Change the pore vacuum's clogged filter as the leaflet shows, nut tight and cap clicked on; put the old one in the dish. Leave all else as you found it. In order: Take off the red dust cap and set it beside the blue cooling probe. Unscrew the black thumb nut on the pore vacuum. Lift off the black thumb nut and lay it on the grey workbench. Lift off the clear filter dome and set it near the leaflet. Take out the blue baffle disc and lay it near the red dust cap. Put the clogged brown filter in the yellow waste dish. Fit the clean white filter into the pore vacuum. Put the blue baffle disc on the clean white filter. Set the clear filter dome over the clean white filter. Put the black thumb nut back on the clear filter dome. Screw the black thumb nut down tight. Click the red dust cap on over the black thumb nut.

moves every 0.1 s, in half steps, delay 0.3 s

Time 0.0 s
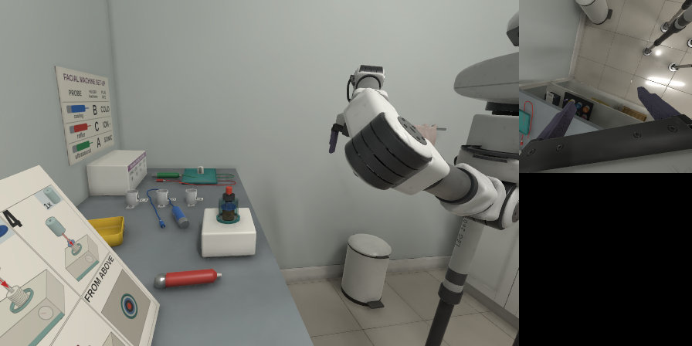C515 R569538441502595530567521429110e546515342

hold
R500496500
R500486500e500486500
R500474500e500472500
R500462500e500462500
R500452500e501456502
R500450500e501454502
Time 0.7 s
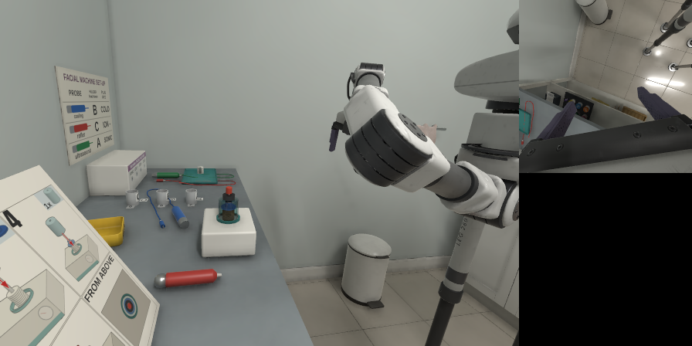C515 R569535441502595530567521429110e546512342

R500456500e500458500
R500460500e500460500
R500460500e500460500
R500460500e500460500
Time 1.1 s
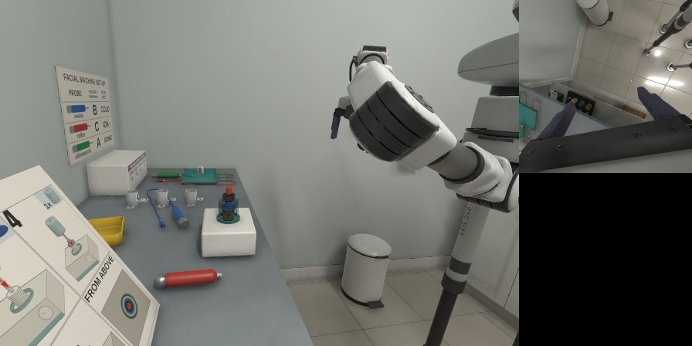C515 R569525441502595530567521429110e546502342

R500460500e500460500
R500460500e500460500
R500462500e500460500
R500462500e500460500
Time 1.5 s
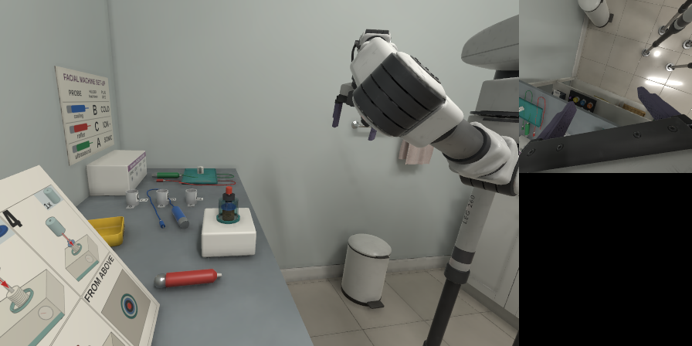C515 R569516441502595530567521429110e546493342

R500460500e500460500
R500460500e500460500
R500464500e500462500
R500474500e499468498
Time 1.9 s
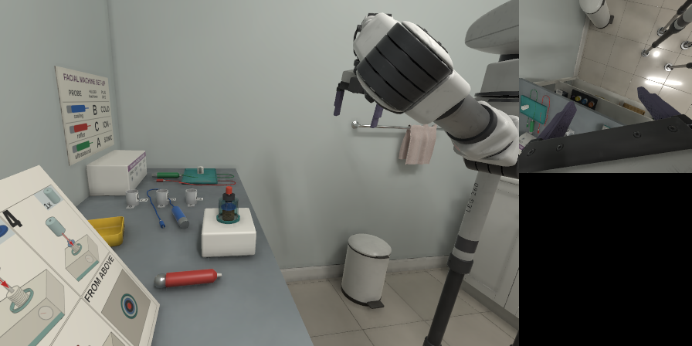C515 R569507441502595530567521429110e546485342

R500486500e499480498
hold
hold
hold
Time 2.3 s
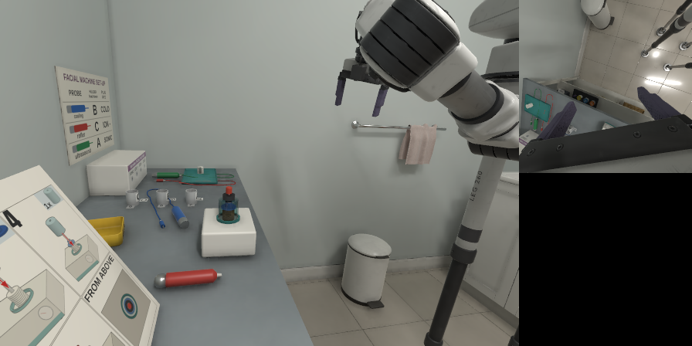C515 R569501441502595530567521429110e546478342

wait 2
B500499500
B501496502
B502491504
B503486505
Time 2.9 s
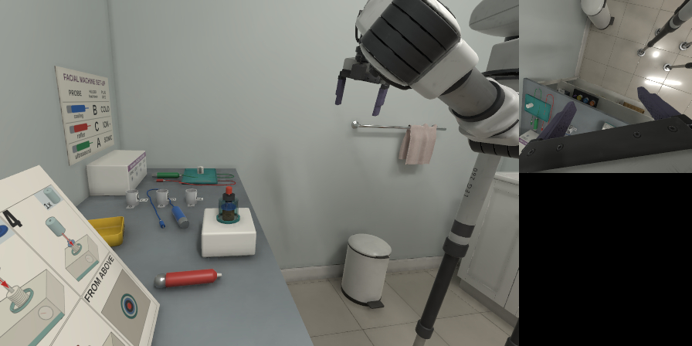C515 R569501441502595530567521429110e546478342

B504482506
B505479508
B506475510
B507472511
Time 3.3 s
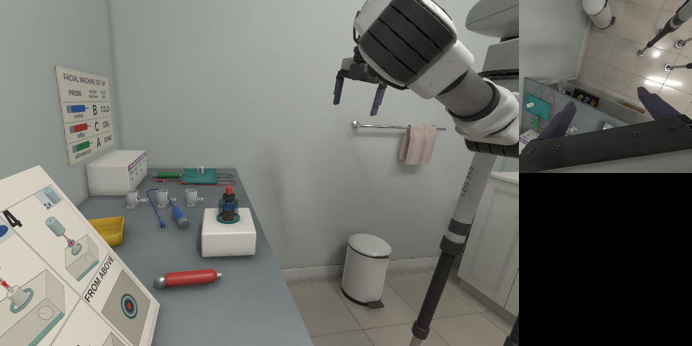C515 R567501444502595530568521430110e546478345

B508468512
B508465514
B509463515
B510461515
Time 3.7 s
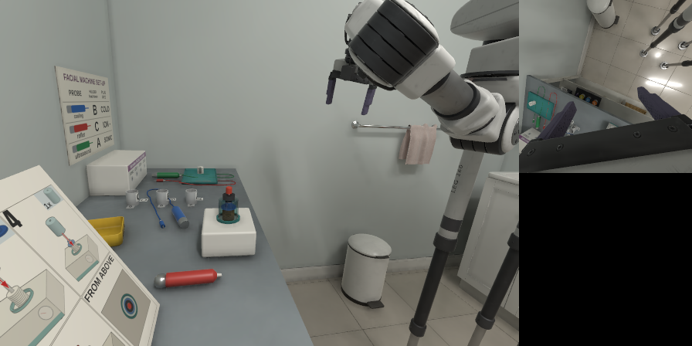C515 R563501452501595530570521432110e544478353

B510460516
B510458516
B510457517
B511457517
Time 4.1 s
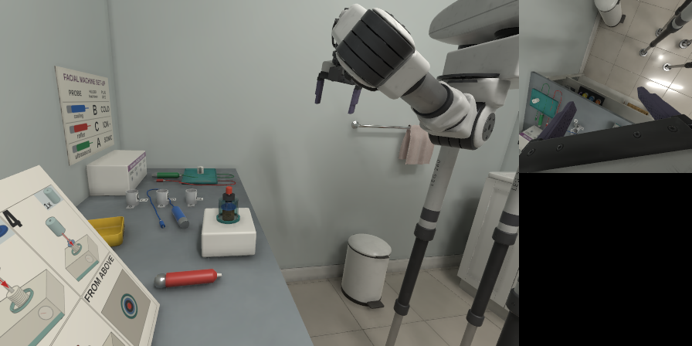C515 R556501463499595530573521435110e542478363

B511457517
B510457516
B510458516
B510460516
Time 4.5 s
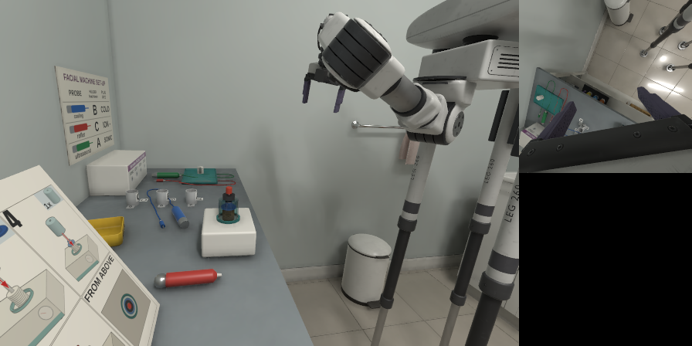C515 R547501475498595530576521439110e538478375

B509462515
B509464514
B508467513
B507470512
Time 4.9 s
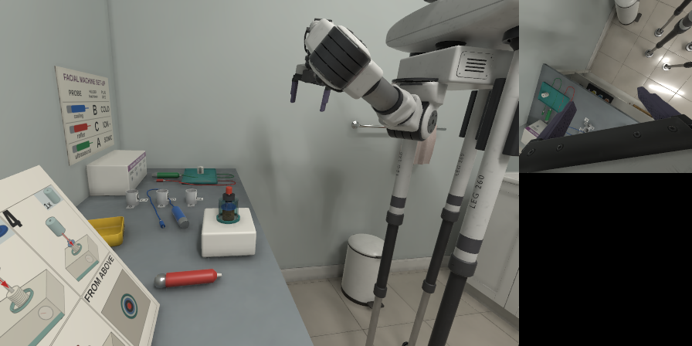C515 R539501487496595529579521443110e535478386

B506473511
B506476509
B505480508
B504484506
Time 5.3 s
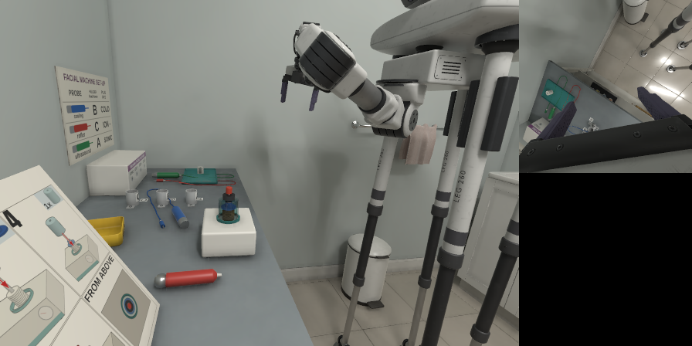C515 R532501495495595529581521446110e532478394

B503488505
B502492503
hold
hold
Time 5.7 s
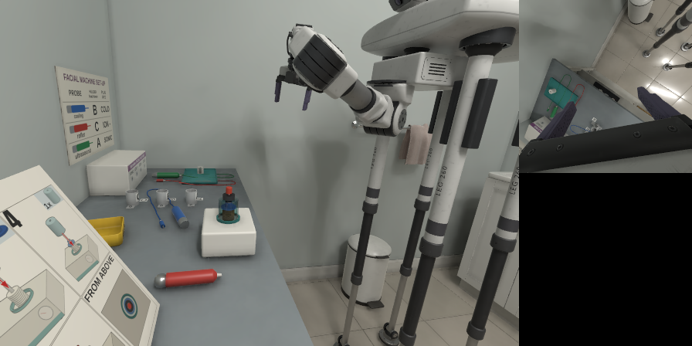C515 R527501500495595529583521448110e530478399

hold
R491508480503482501500
R479516459506464498500
R471520440511450498500
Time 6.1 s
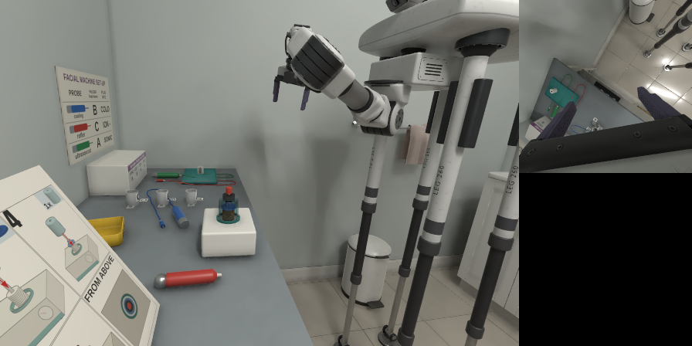C515 R526501501494595529583521448110e529478399

R466526429512442499500
R462530419512434499500
R459532412514428500500
R456532407516424502500
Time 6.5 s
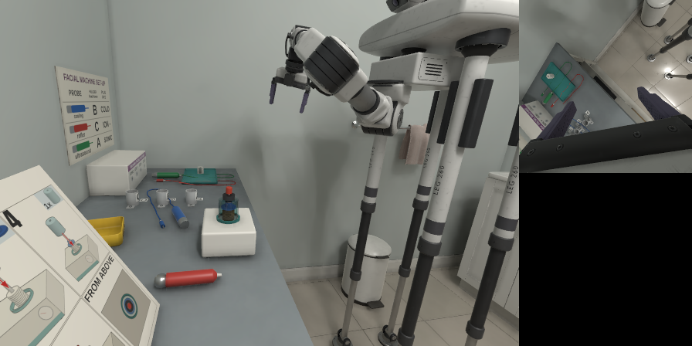C515 R521505491486594532594522475110e541482386

R455532405516424502500
R455532405514424503500
R457532404513426505500
R457532404514426507500
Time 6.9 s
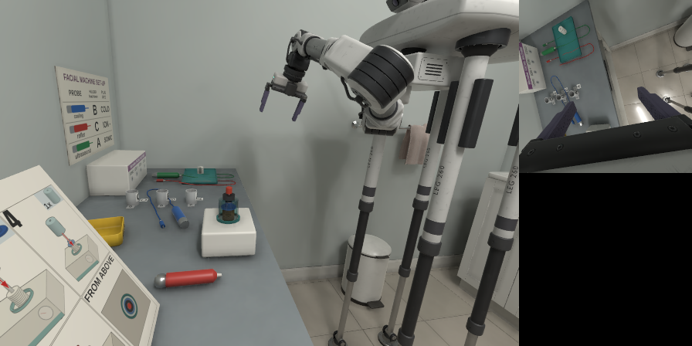C515 R512512471469590530593522531110e563488372

R457532404516426509500e568520483
R457532401514426510500e557518488
R458532398512426511500e546512493
R459530400511424512500e530510494
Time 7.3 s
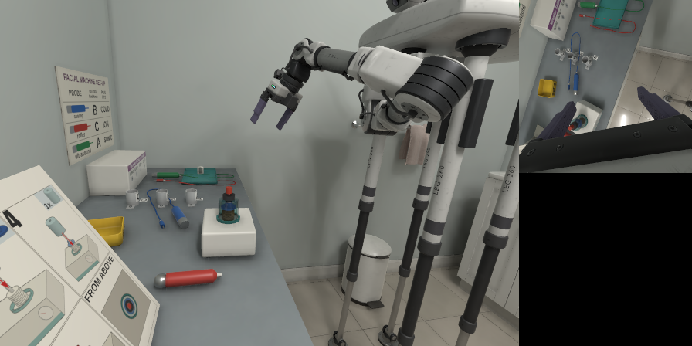C515 R502519450452586517560518578110e580493366

R459530400512426514500e519506499
R459532397510426515500e511508498
R460532399508428516500e494514499
R465538410506434515500e486520497
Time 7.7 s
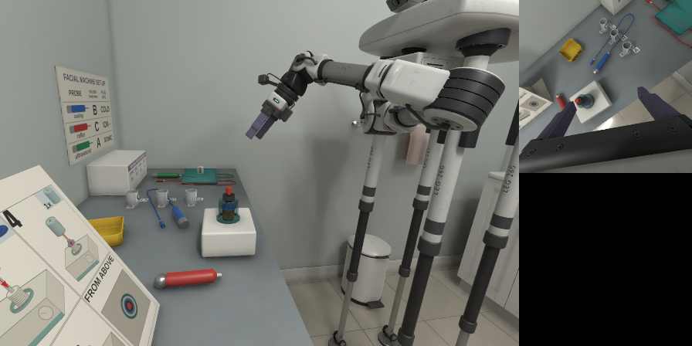C515 R493526428441581495507511599110e588495365

R471542425505446514500
R481540455501466509500
R492536481499484503500
R497520495
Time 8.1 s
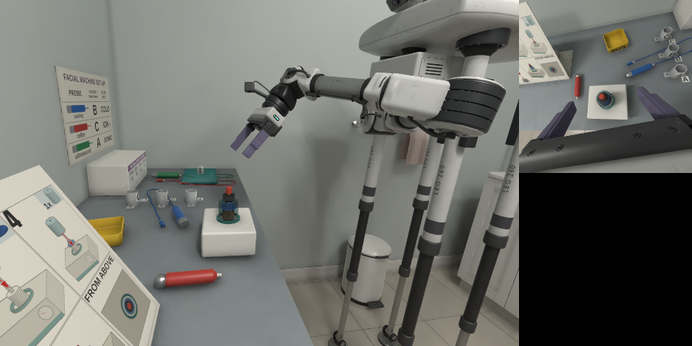C515 R485534407441575470456502590110e587500364

R500506500
hold
hold
hold
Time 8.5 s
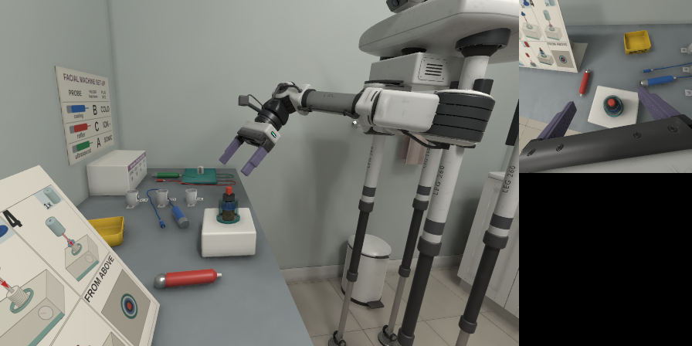C515 R483540402443574464446500584110e585502364

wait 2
R494514499500500500460
R490530500501500502460
R487544502501500502460
R488550501500500500460
